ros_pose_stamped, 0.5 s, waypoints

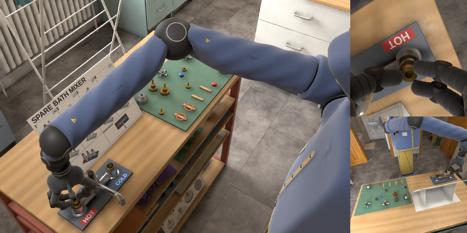R 778 315 88, -1 0 -100, 60 80 0, 12, tips 0 -19 159, 15 15 160, -15 15 160. Base. Camera 175 694 1192, 33 -58 -74, -88 -48 -1
pose: {position: {x: 0.7783, y: 0.3149, z: 0.0876}, orientation: {x: -0.317, y: -0.948, z: 0.001, w: 0.002}}
gripper: {position: 0.0115}
thumb: {thumb_x: 0.0000, thumb_y: -0.0191, thumb_z: 0.1586}
index: {index_x: 0.0152, index_y: 0.0152, index_z: 0.1602}
middle: {middle_x: -0.0152, middle_y: 0.0146, middle_z: 0.1599}
base: {forward: 0.0000, left: 0.0000, turn_left: 0.000}

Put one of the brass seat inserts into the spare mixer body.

pose: {position: {x: 0.7779, y: 0.3154, z: 0.0782}, orientation: {x: -0.321, y: -0.947, z: -0.001, w: 0.005}}
gripper: {position: 0.0000}
thumb: {thumb_x: 0.0000, thumb_y: -0.0150, thumb_z: 0.1557}
index: {index_x: 0.0152, index_y: 0.0111, index_z: 0.1584}
middle: {middle_x: -0.0152, middle_y: 0.0106, middle_z: 0.1580}
